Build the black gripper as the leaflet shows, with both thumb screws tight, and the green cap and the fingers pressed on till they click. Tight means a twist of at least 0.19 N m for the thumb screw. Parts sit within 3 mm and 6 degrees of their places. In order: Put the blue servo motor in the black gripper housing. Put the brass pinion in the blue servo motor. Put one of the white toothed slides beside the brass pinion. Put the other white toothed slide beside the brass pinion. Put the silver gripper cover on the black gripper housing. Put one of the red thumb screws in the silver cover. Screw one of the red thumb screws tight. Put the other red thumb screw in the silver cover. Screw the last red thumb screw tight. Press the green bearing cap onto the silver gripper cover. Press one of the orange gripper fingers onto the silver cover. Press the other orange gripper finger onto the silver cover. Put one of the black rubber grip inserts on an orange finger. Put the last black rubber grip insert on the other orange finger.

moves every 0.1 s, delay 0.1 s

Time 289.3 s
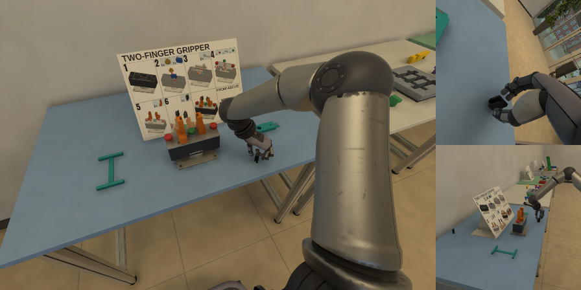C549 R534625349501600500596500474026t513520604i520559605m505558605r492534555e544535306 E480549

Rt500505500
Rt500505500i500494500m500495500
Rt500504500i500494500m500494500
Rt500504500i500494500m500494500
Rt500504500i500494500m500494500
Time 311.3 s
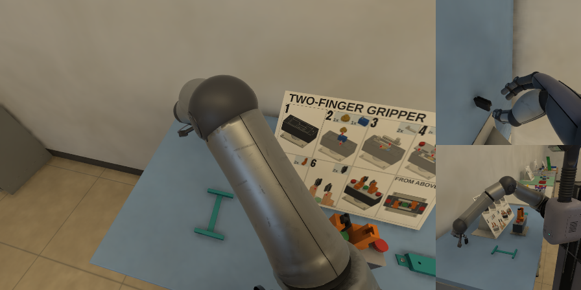C549 R513618367562575476533503594028t512519605i520559605m505559606r491534555e502539299 E480549

R507492496508501519500
R507492496508501519500e523473490
R508492496508501520500
R507492496508500520500
R508492496507500520500
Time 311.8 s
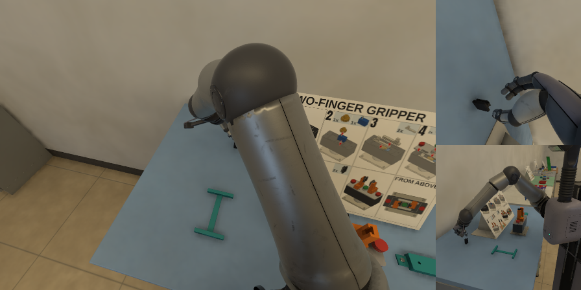C549 R515615366540590485533501594028t512519605i520559605m505559606r491534555e510529295 E480549

R507493496507500519500
R507493496507500520500
R507493496508500520500
R507493496507501519500
R506494496506501517500
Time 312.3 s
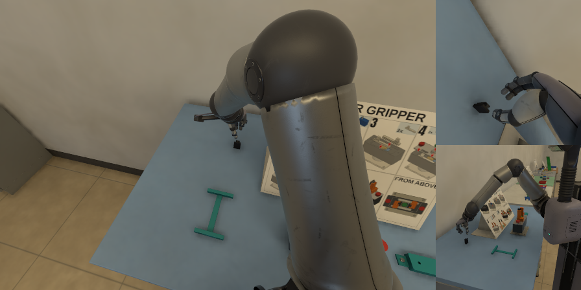C549 R517613365512599496533500594028t512519605i520559605m505559606r491534555e519520290 E480549

R505495497505500513500
R503497498504500508500
R501498498502500504500
hold
hold
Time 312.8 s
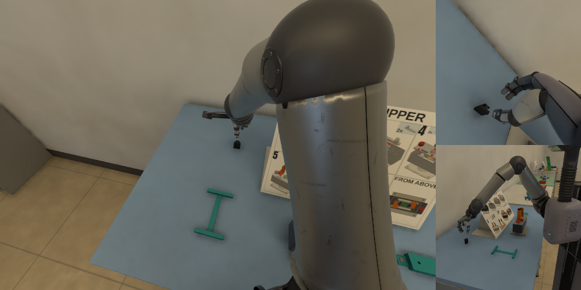C549 R518612364500600500533500594028t512519605i520559605m505559606r491534555e521518287 E480549

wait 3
R500500499
R500504497498499500500e510501504
R501510494497499499500e521503509
R501516492495497499500e534505515
R501518493496496499500e543509519
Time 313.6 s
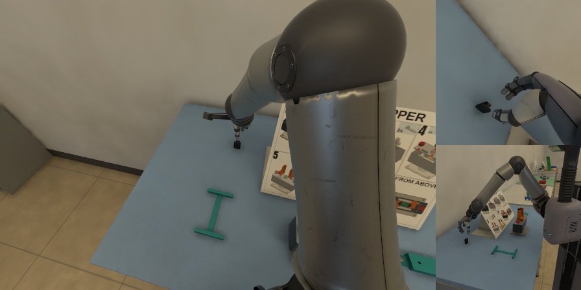C549 R519614363501600497532502595028t512519605i520559605m505559606r491534555e526518290 E480549

R500515497499496500500e549512519
R499510502502496501500e548514517
R498504505505497501500e542514513
R498500505505498501500e529510509
hold
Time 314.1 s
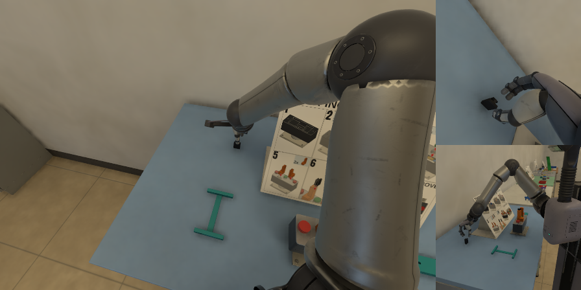C549 R519619363501600499528501596028t512519605i520559605m505559606r491534555e543523296 E480549

hold
hold
R499500499
hold
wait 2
R499500499t501502500i500499500m500499500
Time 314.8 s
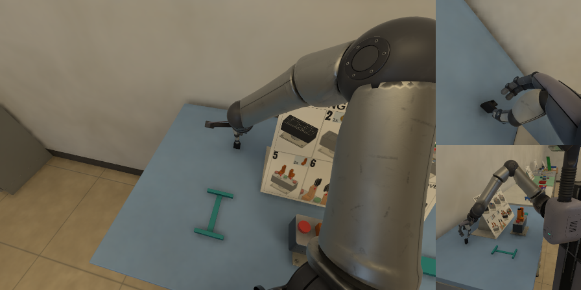C549 R518619364500600500527500596028t512519605i520559605m505559606r491534555e544523296 E480549

R499505499
R499512499
R499517499
R499517499500499501500
R499513499
hold
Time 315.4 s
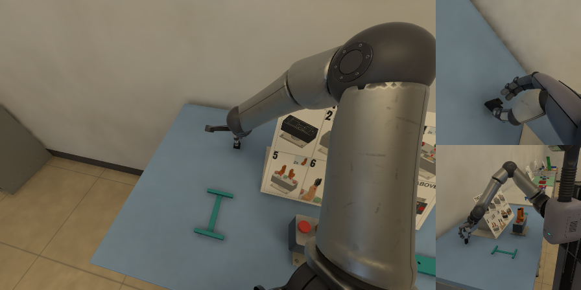C549 R518624364500600500527500596025t513521605i520558605m505558606r491534555e543526299 E480549

R500502499500500500500
Rt500505500i500496500m500495500
Rt500506500i500495500m500494500
Ri500495500m500494500
Rt500505500i500495500m500494500
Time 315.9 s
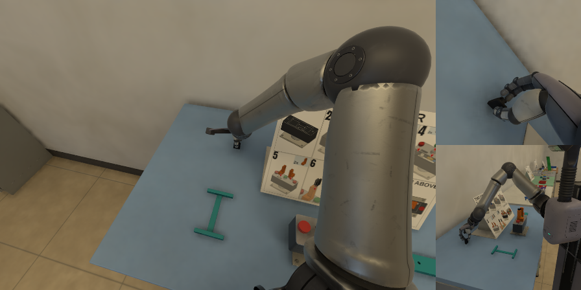C549 R518625364499600500527500596019t513524605i520555605m505555606r491534555e543526299 E480549

Rt500505500i500495500m500494500
Rt500505500i500495500m500494500
Rt500501499i499494500m500499499
Rt500506498i499498499m500497498
Rt501511496i499497498m500495497r500500498
